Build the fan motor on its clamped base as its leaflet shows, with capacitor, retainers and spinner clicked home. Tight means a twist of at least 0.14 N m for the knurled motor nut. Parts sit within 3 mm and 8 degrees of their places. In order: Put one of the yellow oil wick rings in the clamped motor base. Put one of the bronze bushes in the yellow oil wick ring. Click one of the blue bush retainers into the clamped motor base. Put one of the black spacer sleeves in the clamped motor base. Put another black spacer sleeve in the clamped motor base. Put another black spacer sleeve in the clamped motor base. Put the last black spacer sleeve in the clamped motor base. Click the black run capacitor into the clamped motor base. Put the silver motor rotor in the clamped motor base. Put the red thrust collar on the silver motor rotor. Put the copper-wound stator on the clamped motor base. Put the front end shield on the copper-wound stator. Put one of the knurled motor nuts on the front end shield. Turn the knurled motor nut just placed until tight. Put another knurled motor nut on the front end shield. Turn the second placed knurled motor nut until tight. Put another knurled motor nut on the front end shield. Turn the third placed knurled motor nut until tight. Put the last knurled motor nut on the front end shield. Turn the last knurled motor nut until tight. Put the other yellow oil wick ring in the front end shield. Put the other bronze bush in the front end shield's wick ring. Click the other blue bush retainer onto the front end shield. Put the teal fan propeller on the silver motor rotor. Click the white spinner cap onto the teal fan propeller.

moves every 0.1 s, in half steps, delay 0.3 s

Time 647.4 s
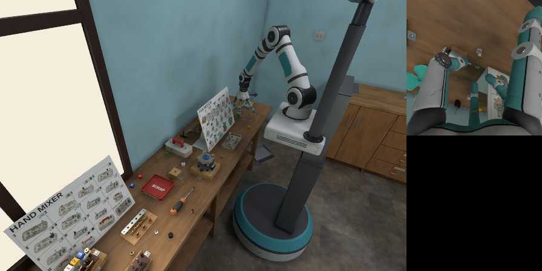C536 R578709626500600500416500445050t500467647i610465632m519527647r481527647l387464629e605565571

B500494500
B501481500
B501466501
R506502506 B501454501
B501449501
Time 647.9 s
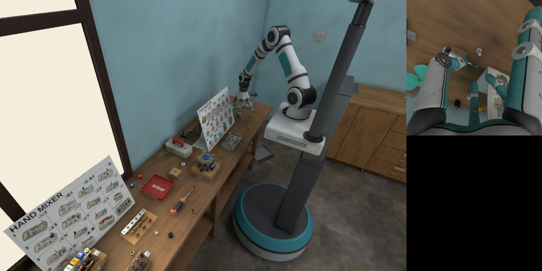C536 R578709626500600500416500445050t500467647i610465632m519527647r481527647l387464629e605565572

B502450501
B502457501
B501470501
B500486500
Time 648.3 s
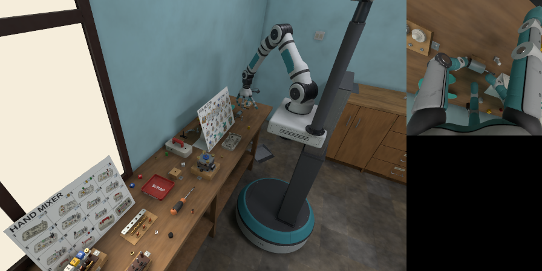C536 R587710643500600500416500445050t500467647i610465632m519527647r481527647l387464629e614565588

hold
hold
hold
hold
